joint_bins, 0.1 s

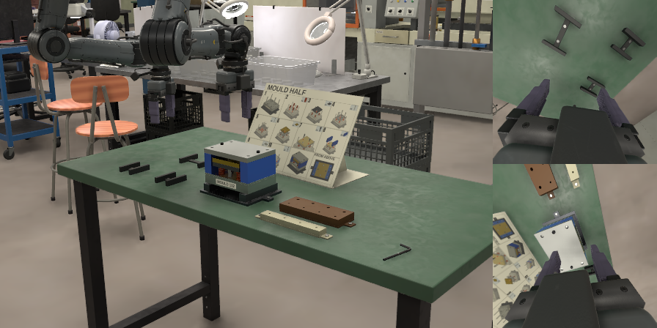R joints -37 16 -19 131 33 -91 93, 200 -221 246, 0 0 -100, -98 18 0, 60. L joints -21 4 -8 108 -9 -86 -53, 301 200 170, 0 0 -100, -94 -34 0, 94. Torso joints 767. Base. Camera -1060 -1389 622, 71 64 -29, 66 -75 -2

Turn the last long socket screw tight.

done
